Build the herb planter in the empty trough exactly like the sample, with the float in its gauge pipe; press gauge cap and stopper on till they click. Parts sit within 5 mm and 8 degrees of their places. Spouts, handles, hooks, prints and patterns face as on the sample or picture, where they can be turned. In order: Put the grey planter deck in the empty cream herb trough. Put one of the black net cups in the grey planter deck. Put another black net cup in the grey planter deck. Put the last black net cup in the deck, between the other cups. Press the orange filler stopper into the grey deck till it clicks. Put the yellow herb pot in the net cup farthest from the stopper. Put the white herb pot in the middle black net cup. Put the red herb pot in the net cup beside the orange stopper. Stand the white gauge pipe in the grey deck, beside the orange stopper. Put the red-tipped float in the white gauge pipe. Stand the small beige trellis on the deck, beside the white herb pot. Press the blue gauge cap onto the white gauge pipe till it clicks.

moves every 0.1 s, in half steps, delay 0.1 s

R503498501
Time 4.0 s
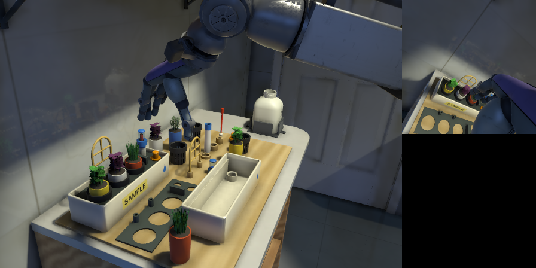C523 R484555389500600500424500565093t515490622i521603619m504605623r487605619l472601598e532510374

hold
Ri501500500r500493502l500498501
Ri502500500m501500500r500464501l501481507
Rm502500500r501442485l504457503
Rm502500500r503440464l509440482
Ri501500500r504462462l509452467
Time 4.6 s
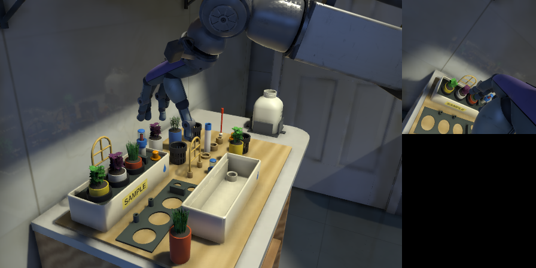C523 R484555389500600500424500565093t515490622i523603619m505605623r487570620l473581605e532510374

Rr503484472
Rl502495487
Rl502498494
R502506511500502500500t500504500i500497501m500496500r500500497
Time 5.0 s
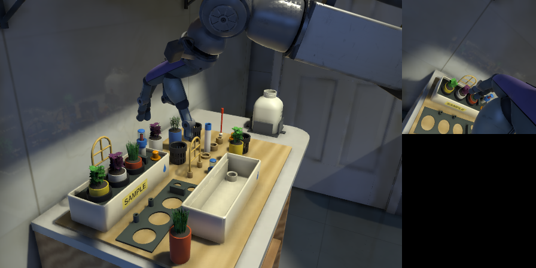C523 R484555389500600500424500565093t515490622i524603619m506605623r491532581l481533574e532510374

R504520526500506500500t500507500i500494502m500493500
R505538546500518500500t500510500i500491503m500490500
R506552564500536500500t500511500i500492502m500489500
R505562574500550500500t500511500i500491502m500489500
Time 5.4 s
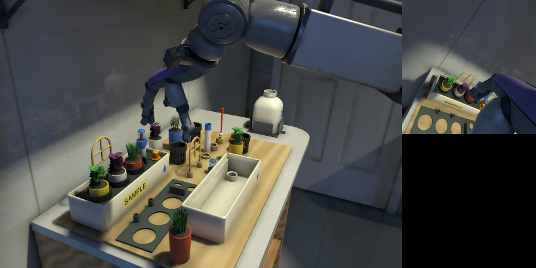C523 R484559394500600500427500568086t515497622i524598621m506598623r491532578l482532571e532514376

R505562579501558502500t500511500i500491501m500489500
R505564579501562502500t500510500i500490501m500489500
R505564579500562500500t500507500i500489500m500489500
R505566579500562500500t500506500i500489500m500489500
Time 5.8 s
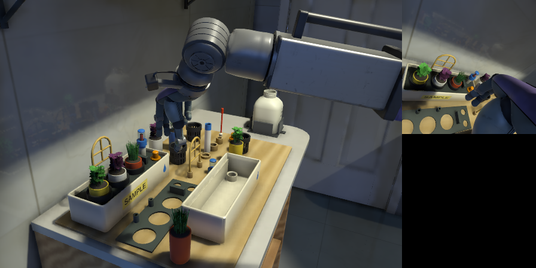C523 R485572409500600500457500590060t515510622i524586623m506584623r491532578l482532571e525524383

R506564576502560499500t500505500i500489500m500489500
R506568576502560499500t500506500i500490500m500489500
R506570571502562499500t500507500i500495500m500495500
R505576567500560500500t500507500i500494500m500496500
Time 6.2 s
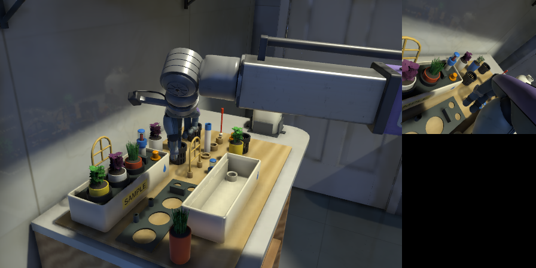C523 R486587426500600500503500600036t515518622i524571623m506569623r491532578l482532571e512539396

R505580558500554500500t500507500
R504574542502540499500
R503562524502522499500t500505500
R503540510t500504498i500497499m500498499
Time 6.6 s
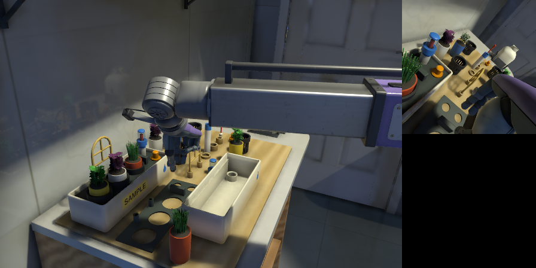C523 R486601436500600500534500594026t515525622i524566623m506566623r491532578l482532571e505549403

Rt500508497i499495499m500495498r500499496l501500497
R503500501t500501500i500501500m501500500r500499500l500501500
Rr500500501
Rm500503501
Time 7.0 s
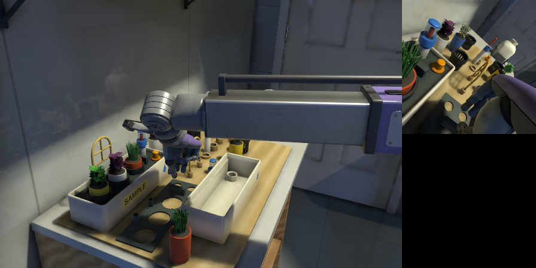C523 R486607437500600500537500593017t515532620i523563622m506563622r492531576l482532569e504554404

Ri500501500l501500501
hold
hold
R504494500
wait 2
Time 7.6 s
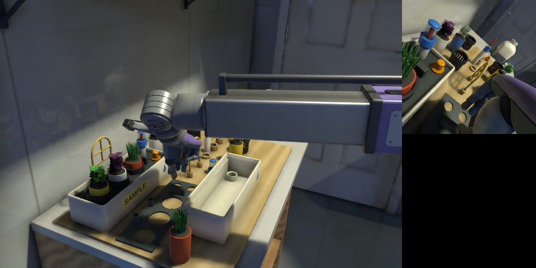C523 R486606437500600500537500593022t515529622i524566623m506566623r492531579l482532571e504554404

hold
R503512501
R501528502498502501500
R500536500
R502536499
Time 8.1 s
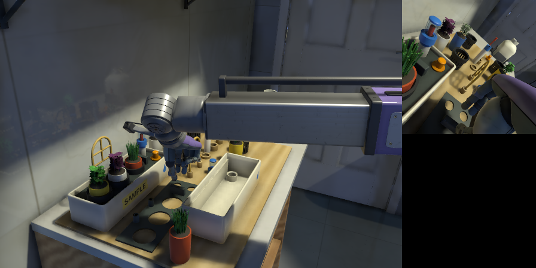C523 R486610437500600500538500593022t515529622i524566623m506566623r492531579l482532571e504558405

R502538499
R503540501
R503534501
R503522501
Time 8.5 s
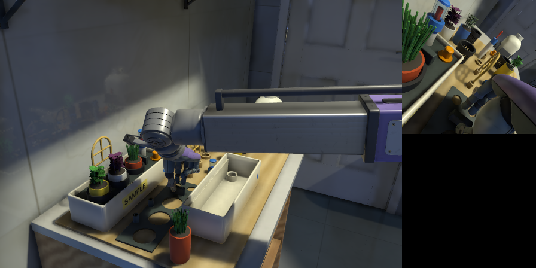C523 R486618437500600500538500592022t515529622i524566623m506566623r492531579l482532571e504565405

hold
hold
hold
Rt500502500m500498500
R503498501t500505500i500496500m500495500
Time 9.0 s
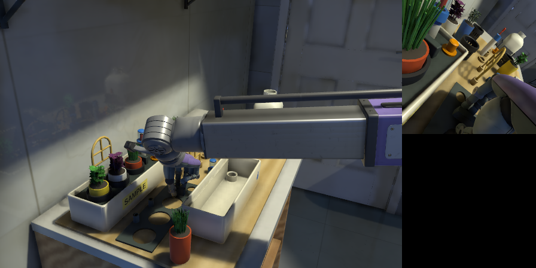C523 R486620437500600500538500592022t515529622i524566623m506566623r492531579l482532571e504566405

Rt500505500m500495500
Rt500505500i500496500m500495500
Rt500504500i500496499m500495500
Rt500504500i500496499m500495500
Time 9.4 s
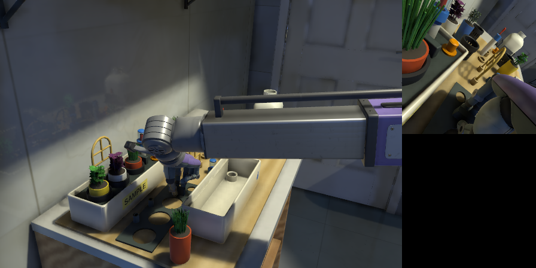C523 R486620437500600500538500592011t515535622i524561623m506560623r492531579l482532571e504566405

Rt500499500m500500499
Ri500499500m500500499
Rt500507497i500502500m500495498r500500498l500500499
Rt501514495i499498499m500491497r500499496l501499497
R502494499t502519493i499495499m499489496l502499496
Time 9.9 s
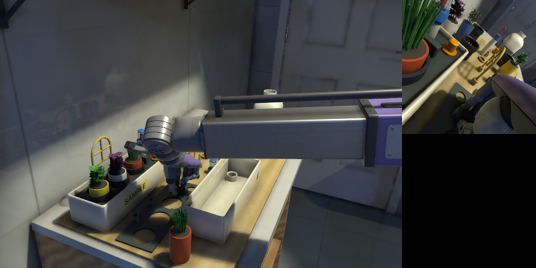C523 R486620437500600500538500592008t515536622i524560622m507559623r492531577l482532569e504566405

R503478501r500499496l502499496
R504454500m499489495r500499496l502499496
R505424501t501516493i499494498r500499496l501499496
R507402500499500503500r500499496l501499496
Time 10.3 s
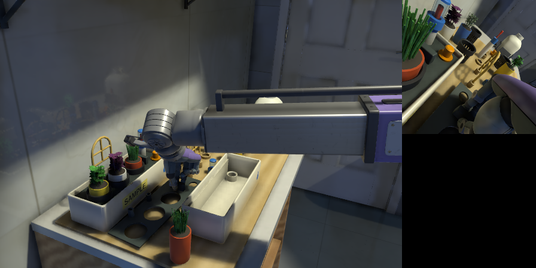C523 R487612437500600500538500592007t517537622i523560622m506558623r492530573l483531564e504559405

R514388503497500507500r500499496l501499496
R526386505495500508500m499491496r500499496l501500497
R544392511495500508500t500516493r500499496
R563402516495500508500r500499496l500501498
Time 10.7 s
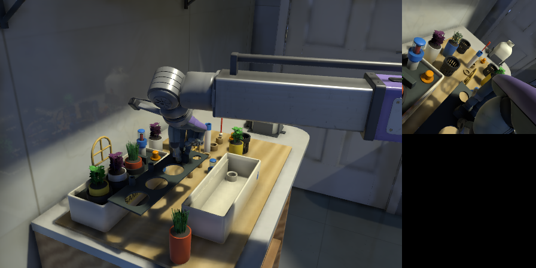C523 R491590438495600497538504592007t517537622i523560622m506557623r492529569l484530559e511539406

R587430520495500510500
R604458526495500510500t499516493r500500496l500501499
R613490528495500508500
R612514526495500508500
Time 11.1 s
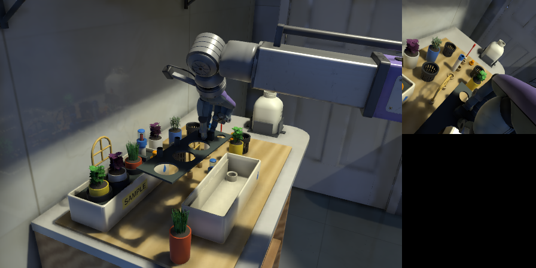C523 R507581442489599494537510592007t516537622i523560622m506558623r492528566l483531557e526531410

R595544522495500508500
R574566518495500508500
R544568511r500501498
R522554505
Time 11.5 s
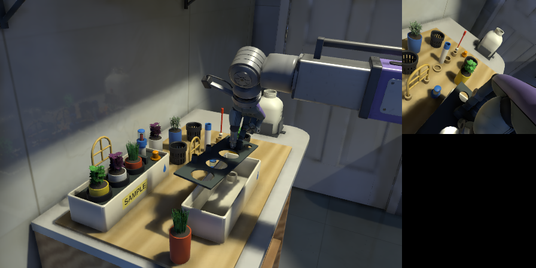C523 R524591446484598491536514592007t516537622i523560622m506558623r492528565l483531557e547537414

R505530501
hold
hold
hold
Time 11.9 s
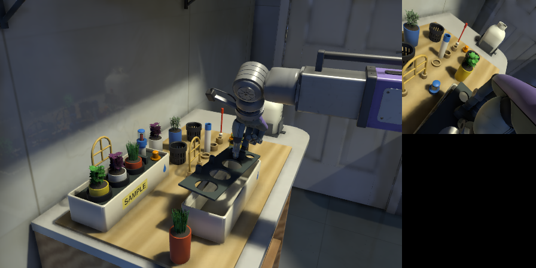C523 R525597446484598491537514592007t516537622i523560622m506558623r493529564l483531557e549543414

hold
R503504501499492503500
R501512502500484504500
R501518502500486504500
R504518502
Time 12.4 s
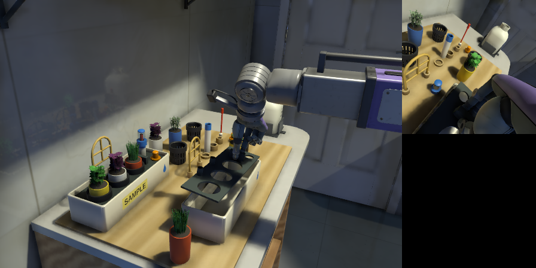C523 R524598446483598490530515594007t516537622i523560622m506558623r493529564l483531557e551545414

R508516502
R511514503
R508514502500500500500t498516493
R505514501500500496500
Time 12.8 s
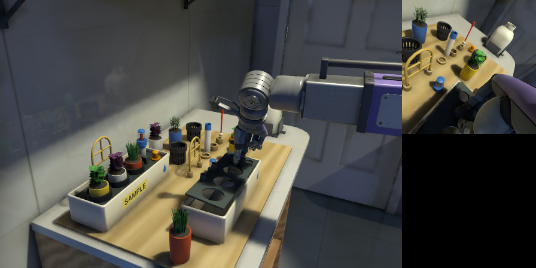C523 R525602446483598490529515595007t516537622i523560622m506558623r493529564l483531557e553547414

R503512501500500493500
R500510500503500489500
R499510498503500489500
R496508498502500487500
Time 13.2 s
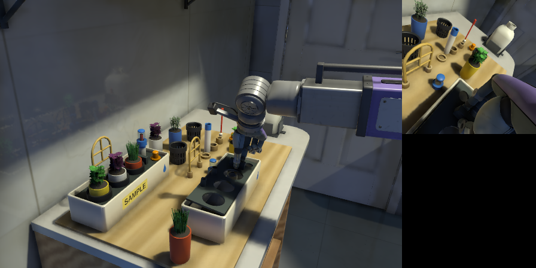C523 R525604447487599491529513595007t516537622i523560622m506558623r493529564l483531557e550550414

R496506498501500490500
R497504499500500493500
hold
hold
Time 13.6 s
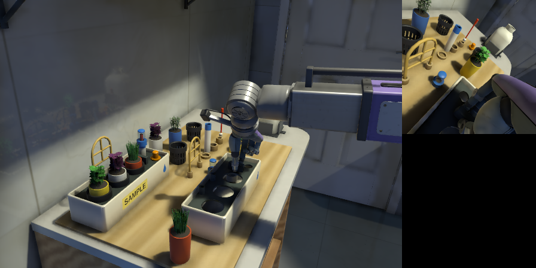C523 R524606446495600492530509595007t515537622i523560622m506558623r493529564l483531557e546552414

R503498501500500500500
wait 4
R503500501
hold
hold
Rt498512495i499496499m500493497l501500500
R501498502t499504499i500499500m500497499r500500499l501500500
Rt500499500i500501500m500501500r500500501l500500501
Rr499500500l500500501
Ri500501500m500501500r500500499
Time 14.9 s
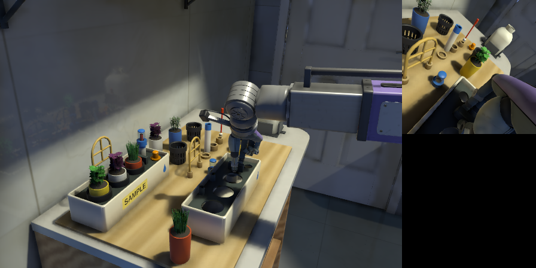C523 R524606447495600492530509595010t516535622i523560622m506559623r493529565l483531557e546552414

Rt500500499i500501500m500501500r500500499
R503496501t500497500i500503500m500503500
R503492501t500496500i500504500m500504500
R503476501i500503500r500500501
R504458502500498500500t500497500i500502501m500503500r499500503l499501504
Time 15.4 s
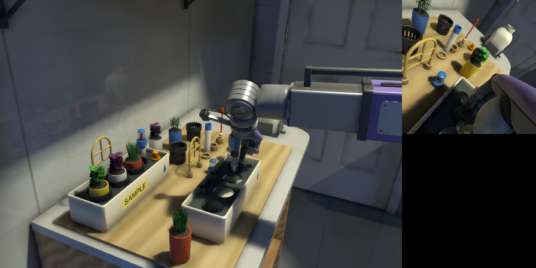C523 R525605447495600492530509595017t516531622i523565622m506563623r493529565l483531557e546550414

R508436516502490499500i500502501m500502500r499499506l499500506
R512424535502478499500r499501508l500501510
R518432564503464498500i501500500r500502507l500500506
R525452588504452500500i501499500r500502505l500501504
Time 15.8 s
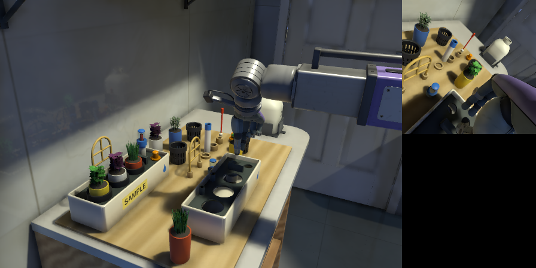C523 R526593451496600492521508597021t515530622i523566623m506565623r492529573l482531565e548542416

R528472605506444499500r500501503l500501502
R530486608507442500500i500499500r499501503l500501504
R531494610507444500500
R531498610507444500500
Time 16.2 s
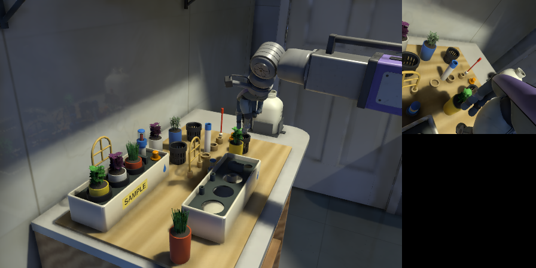C523 R532588474500600495478505598020t515530622i524565623m506565623r491531578l482532569e562537436

R530502608507444503500
R530510604507446503500
R527532591507458503500
R520554568504474502500
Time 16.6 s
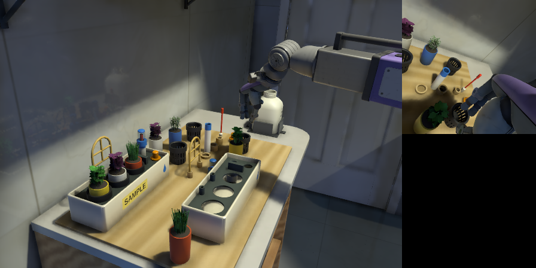C523 R537590495500600499446501584020t515530622i524565623m506565623r491531579l482532570e573540456

R512560535501488502500
R506552513
R503530501
hold
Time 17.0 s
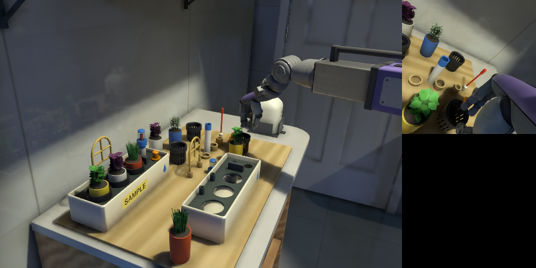C523 R538600499500600500441500581020t515530622i524565623m506565623r491531579l482532570e575548461

hold
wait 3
R501498497
hold
hold
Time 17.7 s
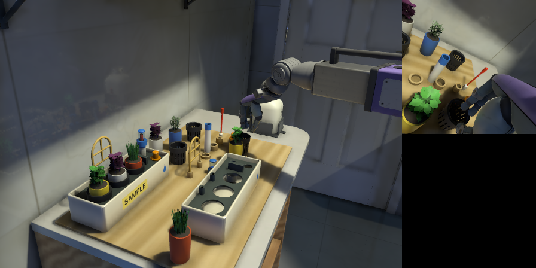C523 R538601499500600500441500581020t515530622i524565623m506565623r491531579l482532570e575549461

hold
R500518500
R500538500
R500546500500498500500
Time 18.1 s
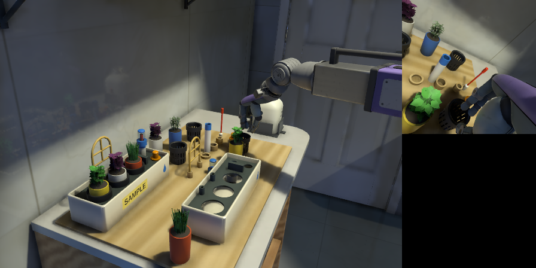C523 R538603499500600500441500581020t515530622i524565623m506565623r491531579l482532570e575552461

R500538500
R500526500
R500516500
hold
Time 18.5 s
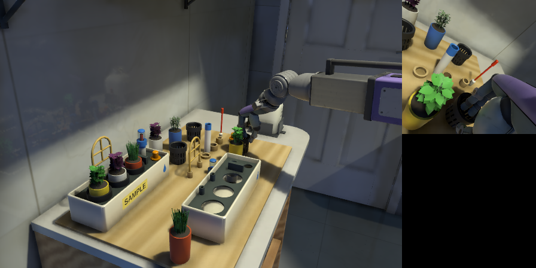C523 R538610499500600500441500580020t515530622i524565623m506565623r491531579l482532570e574557461

hold
hold
Rt500502500i500498500m500498500
R503498501t500505500i500495499m500495500
Ri500495499m500495500
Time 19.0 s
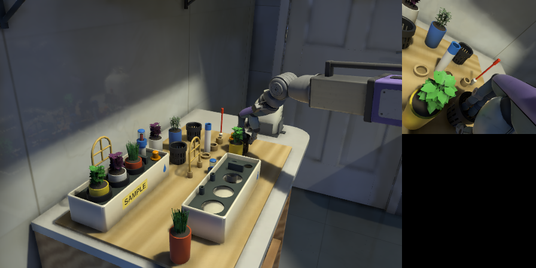C523 R538611499500600500441500581019t515530622i524565623m506564623r491531579l482532570e574558461

Rt499505500i500496499m500495500
Rt499504500i500499500m500495500
Rt500504500m500495500
Rt500504500m500495500
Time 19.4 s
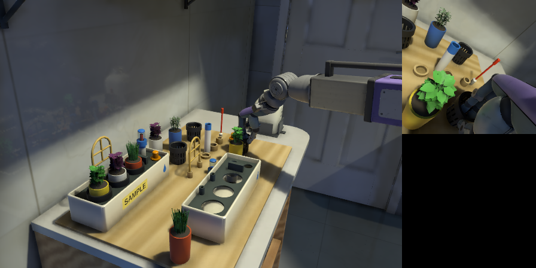C523 R538611499500600500441500581007t515536622i524560622m506557623r491531579l482532570e574558461

Rt500499500i500499500m500499500
Rt500502499i500501500m500498499
Rt501508497i499499500m500496498r500499498l501500499
Rt501514495i499496499m500494497r501499496l501499496
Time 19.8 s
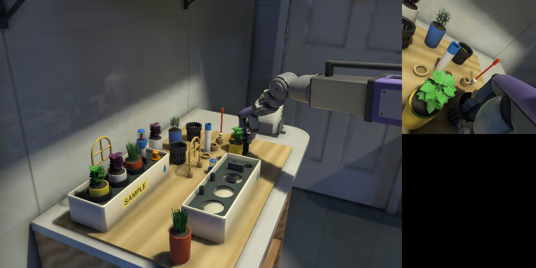C523 R538611499500600500441500581006t515537622i524560622m506555623r491531578l482532570e574557461

Rt501514495i499494499m499493497l502499496
R502496499i499493498m499492496r500499496l502499496
R502480499r500499496l501499496
R502458499r500499496l501499496
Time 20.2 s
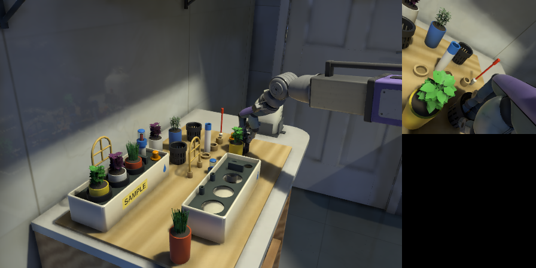C523 R538611499500600500441500581003t515539622i523559622m506555623r492530574l483531565e574557461

R503428501i499495499r500499496l501499496
R503406501r500499496l501500496
R502392499
R501390495r500499496l500500498
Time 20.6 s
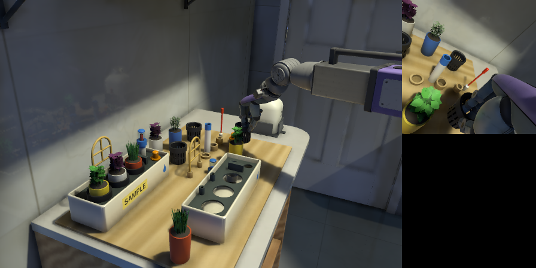C523 R538598499500600500441500581003t515539622i523558622m506555623r492529570l484530560e575547461

R496402474500502500500
R491418447500506500500r500500496l500501499
R484450416500510500500
R480476400500514500500
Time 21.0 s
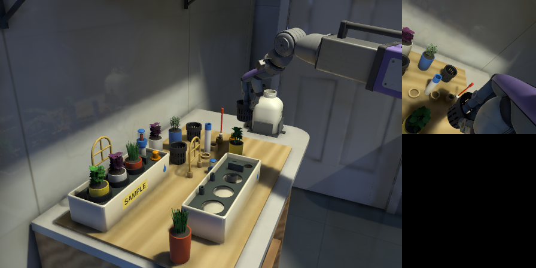C523 R537578492500600500443500582003t515539622i523558622m506555623r492528567l484531557e573529452

R478494390500516500500r500500497
R477496388500516500500
R477498388500516500500
R479500391500516500500
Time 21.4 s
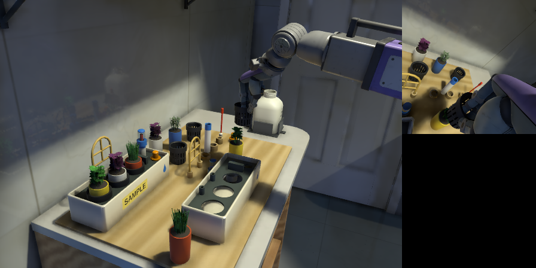C523 R532576473500600501451499587003t515539622i523558622m506555623r492528565l484531557e570529436

R478502390498518501500
R479504391498516501500
R477512392497516499500
R479524396497516499500
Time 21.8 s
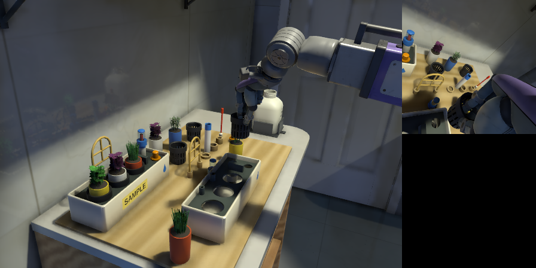C523 R528577451499600501462499592003t515539622i523558622m506555623r492528565l484531557e565530416

R481546411498514501500
R487562431500512500500
R491564459
R499552482
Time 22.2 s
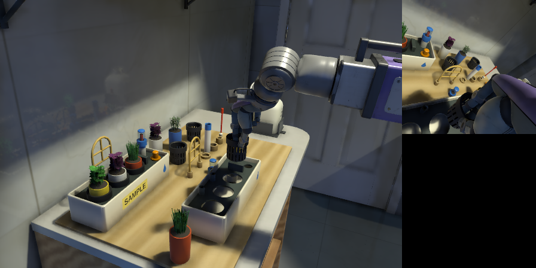C523 R524585433499600501471499596003t515539622i523558622m506555623r492528565l484531557e560536400

R502530496
hold
R501500502498500501500t500513495i500497499
hold
